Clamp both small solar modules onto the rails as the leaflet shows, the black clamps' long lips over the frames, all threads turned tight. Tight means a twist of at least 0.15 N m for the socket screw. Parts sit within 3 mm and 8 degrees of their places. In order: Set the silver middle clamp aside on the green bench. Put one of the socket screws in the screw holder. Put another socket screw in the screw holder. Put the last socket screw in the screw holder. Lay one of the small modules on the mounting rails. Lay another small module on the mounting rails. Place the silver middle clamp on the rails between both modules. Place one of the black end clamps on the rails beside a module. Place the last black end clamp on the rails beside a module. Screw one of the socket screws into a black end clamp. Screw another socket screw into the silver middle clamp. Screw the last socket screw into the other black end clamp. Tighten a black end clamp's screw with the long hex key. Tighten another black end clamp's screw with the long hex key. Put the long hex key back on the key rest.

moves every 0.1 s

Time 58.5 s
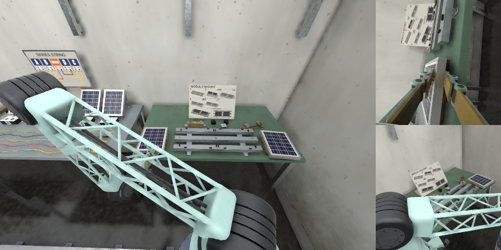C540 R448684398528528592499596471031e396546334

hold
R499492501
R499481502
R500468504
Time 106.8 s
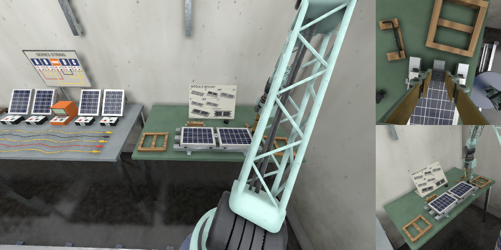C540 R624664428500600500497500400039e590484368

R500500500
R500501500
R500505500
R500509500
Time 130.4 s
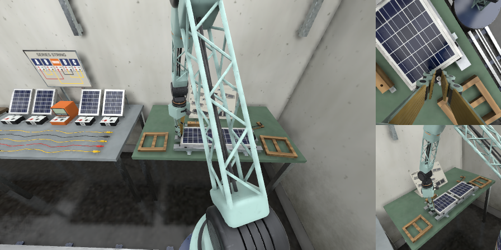C540 R488671432499600499430498429017e505483377

R488501516501499499500
R488500506502492499500
R490500495502486500500
R498500489502489500500
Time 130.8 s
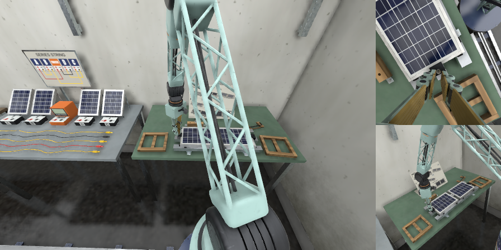C540 R484671433500600500440500420016e502484377

R507500487
R512500485
R514500486499499500500
R513500496498492500500
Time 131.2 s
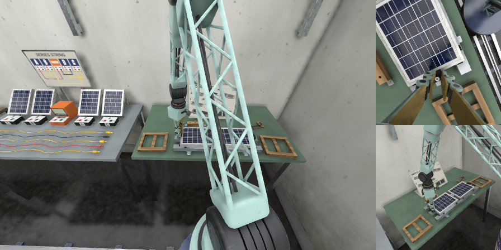C540 R489671429500600502443501418016e504482375

R510500506498486500500
R500500512498489500500
R491500512
R485500514
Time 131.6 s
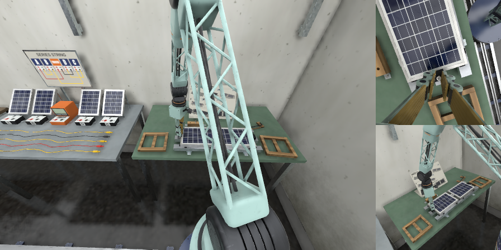C540 R488671432500600498454498411017e505483377

R484499512502499499500
R487499503502492500500
R492499493502486500500
R502499489502489501500
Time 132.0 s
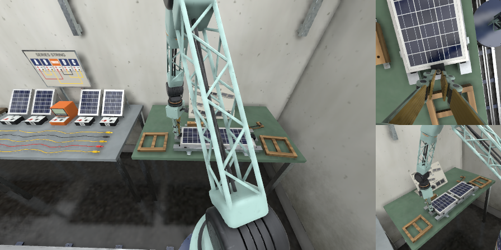C540 R484671432500600500466500406016e501484376

R510500490
R517500489
R517500490498499500500
R513500500498492499500
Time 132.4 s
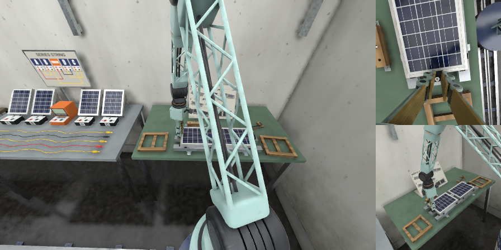C540 R490671430499600502470501405016e505482375

R507500509498486499503
R496500511499489499504
R489501508500495500500
R488501504501492500500
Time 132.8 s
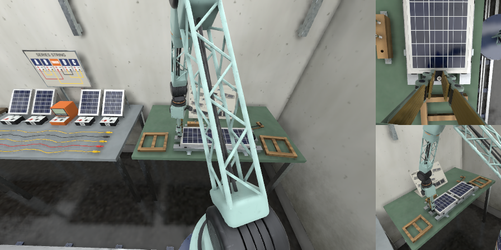C540 R488671432500600499484499401020e505483377

R493502499501486500500
R497502497501489500500
R499504498
hold
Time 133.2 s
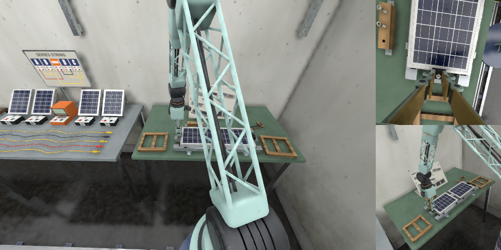C540 R487671431500600500497500400019e503483377

hold
R500500500500500500496
R500499500
R500499496
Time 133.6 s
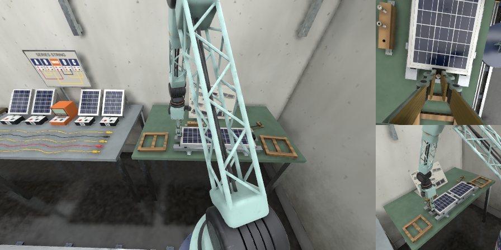C540 R487671431500600500497500400015e503483377

R501499493
R508500494
R514500495
R512500502
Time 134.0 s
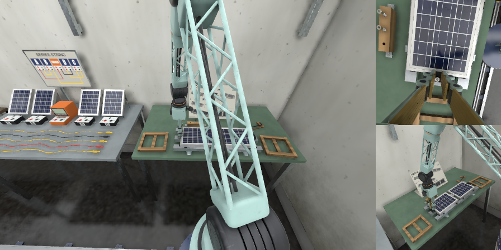C540 R490671431500600501497501400016e505482376

R504500509
R494500509
R486500507
R481500507
